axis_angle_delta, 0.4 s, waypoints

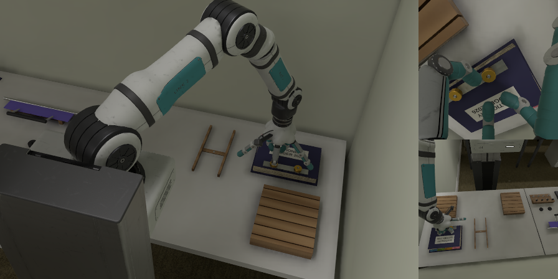R 562 -309 85, 0 0 -100, 100 4 0, 37, tips 0 -27 133, 113 -37 129, 15 21 132, -15 21 132, -113 -37 129. Base. Camera -487 -351 1135, 70 18 -69, 27 -96 2

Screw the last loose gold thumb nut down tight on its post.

position: 0.0 0.0 -0.3; rotation: -0.09 -0.03 -1.00 0.3; gripper: 3.6; thumb: 0.0 0.1 0.0; index: 0.0 0.0 0.0; middle: 0.0 0.1 0.0; ring: 0.0 0.1 0.0; little: 0.0 0.0 0.0
base: 0.0 0.0 0.0
